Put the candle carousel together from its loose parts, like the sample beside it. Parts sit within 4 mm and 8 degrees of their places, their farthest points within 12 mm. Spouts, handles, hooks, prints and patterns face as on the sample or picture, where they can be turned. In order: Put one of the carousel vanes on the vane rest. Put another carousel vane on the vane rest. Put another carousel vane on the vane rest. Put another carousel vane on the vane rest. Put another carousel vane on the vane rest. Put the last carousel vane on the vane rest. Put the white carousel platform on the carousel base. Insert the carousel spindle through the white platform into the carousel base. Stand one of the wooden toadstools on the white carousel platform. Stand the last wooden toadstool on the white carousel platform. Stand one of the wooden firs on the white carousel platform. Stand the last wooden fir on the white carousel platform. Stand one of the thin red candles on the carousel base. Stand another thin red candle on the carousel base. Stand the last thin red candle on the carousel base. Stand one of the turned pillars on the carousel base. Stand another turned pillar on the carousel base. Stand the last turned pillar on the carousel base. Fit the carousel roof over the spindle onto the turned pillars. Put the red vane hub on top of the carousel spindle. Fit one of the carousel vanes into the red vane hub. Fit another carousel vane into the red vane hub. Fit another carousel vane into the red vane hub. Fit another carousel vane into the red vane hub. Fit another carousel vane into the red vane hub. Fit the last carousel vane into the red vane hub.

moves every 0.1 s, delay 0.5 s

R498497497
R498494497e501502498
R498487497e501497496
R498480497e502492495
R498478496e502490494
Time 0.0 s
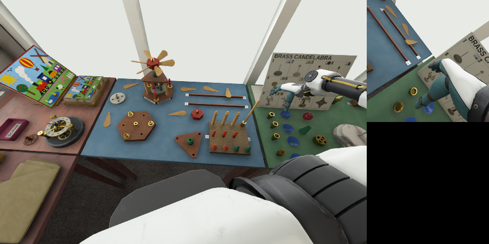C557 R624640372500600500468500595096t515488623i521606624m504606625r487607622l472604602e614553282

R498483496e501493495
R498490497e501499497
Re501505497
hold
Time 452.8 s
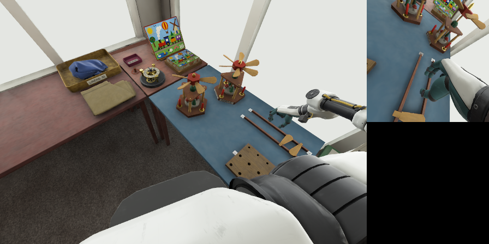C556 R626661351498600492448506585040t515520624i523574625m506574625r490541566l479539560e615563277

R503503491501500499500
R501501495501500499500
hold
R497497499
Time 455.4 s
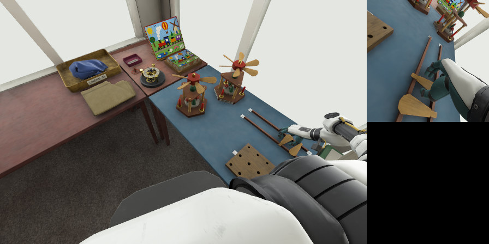C556 R639677335500600500446500584040t515520624i523574625m506574625r490541566l479539560e613578270

Rt500504500i500496500m500495500
Ri500496500m500495500
Rt500504500i500496500m500495500
Rt500501500i500496500m500498500
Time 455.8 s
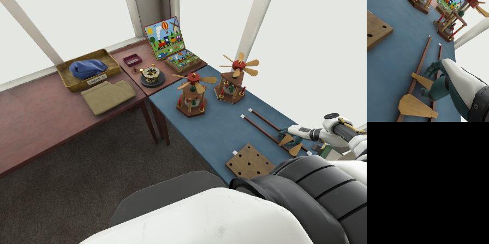C556 R639677335500600500446500584035t515522624i523572625m506572625r490541566l479539560e612579270

Rt500499500i500496500m500500499
Ri500495500
Ri500495500
Rt500501500i500499500
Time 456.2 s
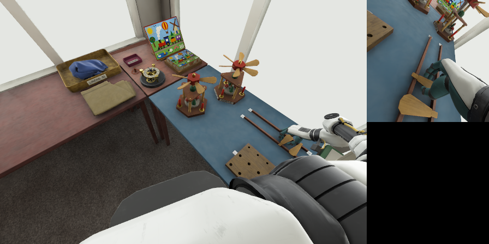C556 R639677335500600500446500584025t515526624i523566625m506566626r490541566l479539560e612579270

Rt500508498i500499499m500498499r500500499l500500499
Rt501512497i499497498m500496499r500500497l501500497
Rt501509498i499497499m500497499
Rt501508498i499495499m500496499r500500497l501501497
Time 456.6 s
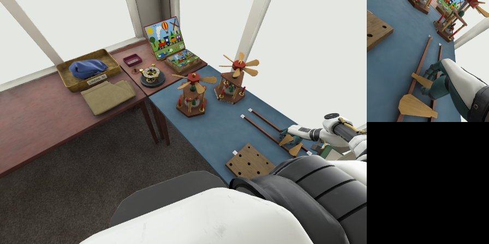C556 R639677335500600500446500584025t515524625i524562626m506566625r490541566l479539560e612579270

R498491499t501510498m500495499r500500497l501500497
R498485499t501511498i499494498l501500498
R498479500i499494498m500494498r500500497l500500498
R497477500t501512497i499493498l500500498
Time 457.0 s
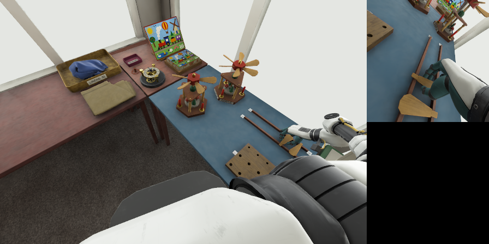C556 R639677335500600500446500584022t515527624i524562625m506565625r490541564l479539558e612579270

R497484499t501513497m499494498r500500497l500500498
Rl500501498
R498497499m499494498r499501498
Rt501514497l500501499
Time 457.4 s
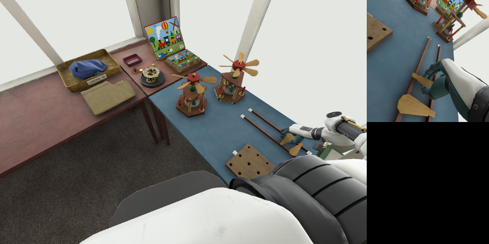C556 R639674335500600500446500584021t515527624i523562625m507565625r490540561l480539555e614576270

Ri499493498m500493498l500501499
Rt501514496m500493497r500501499
Ri499492498l500501499
R492492504500499501500t501515496r500502499
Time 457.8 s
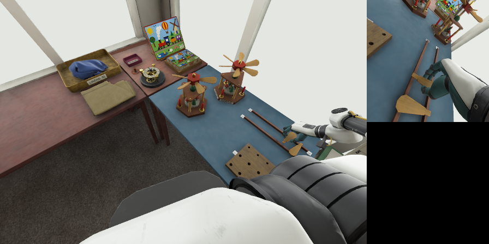C556 R639670335500600500446500584021t515527624i523562625m506565625r491540558l479540552e616568272

R484484513500496503500i499492497
R475477522500494504500t501516495
R468474528500493505500m500493497
R463473530501492505500t501517495
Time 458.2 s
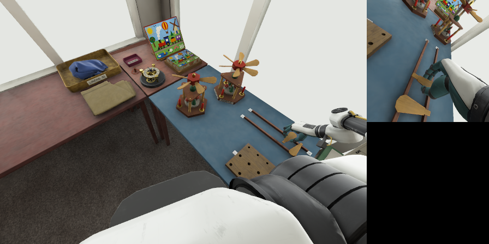C556 R639670335500600500446500584021t515528624i523562625m506565625r490541557l478541551e615568272

R462474529502492505500
R462474528502493504500
R461473527502493504500
R461472525503494503500
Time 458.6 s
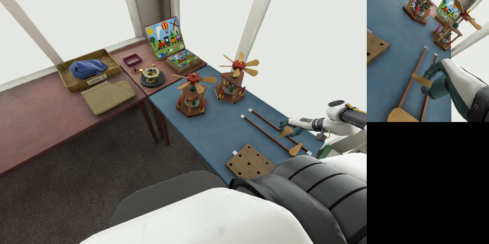C556 R632664342495600500441497581021t515527624i523562625m506564625r490543556l478542551e615565274

R461472524504494503500
R461470523504494502500
R460470522504495502500
R461470520505496502500
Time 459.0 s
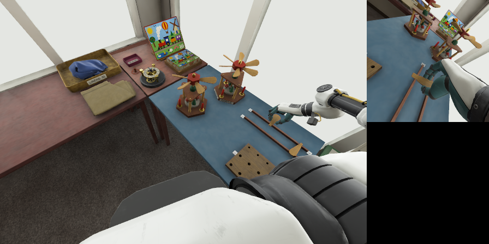C556 R615652356488599501431491572021t515528624i523562625m506564625r490543556l478542551e614563278

R461469519506496502500
R461468518506496501500
R461468517507497501500
R460468517508497501500
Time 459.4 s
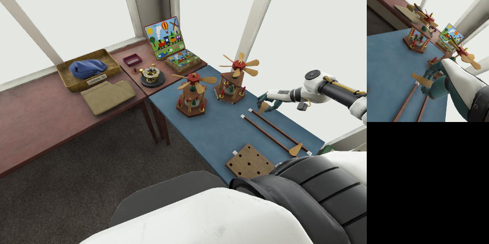C556 R598640367484599505426485565021t515528624i523562625m506564625r490543556l478542551e614562280

R460469517509497502500
R460473519509498503500
R460476523510498504500
R460481526510499505500
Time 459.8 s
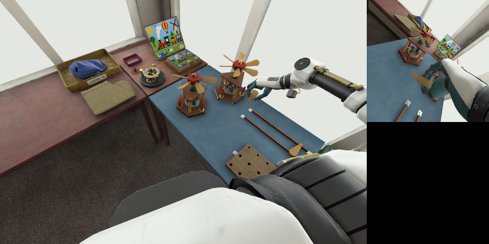C556 R582627376482598513423478559021t515528624i523562625m506564625r490543556l478542551e614562281

R461487530509500505500
R460492533508500504500
R461496535508501503500
R462499536507502503500
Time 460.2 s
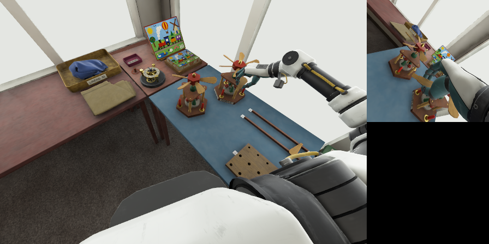C556 R567616384479595523421469554021t515528624i523562625m506564625r490543556l478542551e612569283

R463504536506503503500
R466509534505503502500
R471516531504504501500
R478518524502504500500
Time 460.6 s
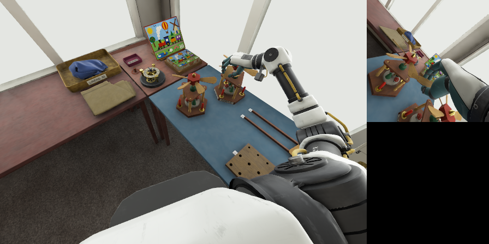C556 R551611398473590535423458549021t515528624i523562625m506564625r490543556l478542551e596591292

R484516515501504500500
R490512508
R494508504
R496504502
